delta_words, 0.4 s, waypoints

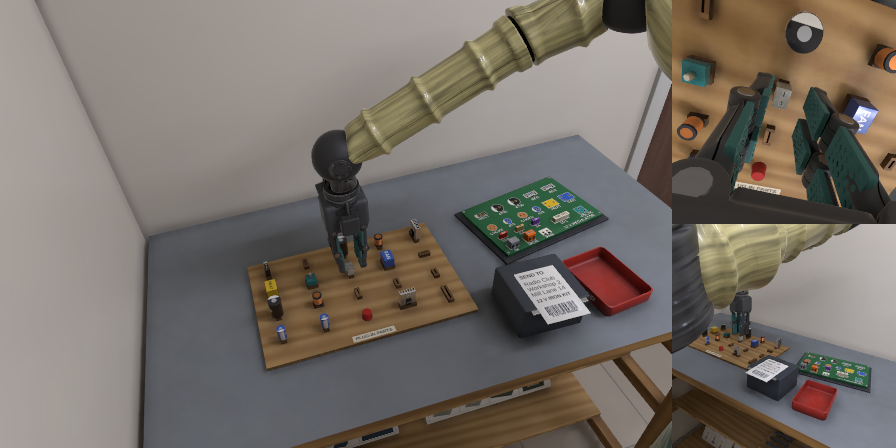R -38 700 712, 1 100 0, 97 -1 24, 29. Base. Camera 766, -6 65 75, 100 9 0

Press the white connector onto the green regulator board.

R left 4 down 8 ccw 1 B500500500
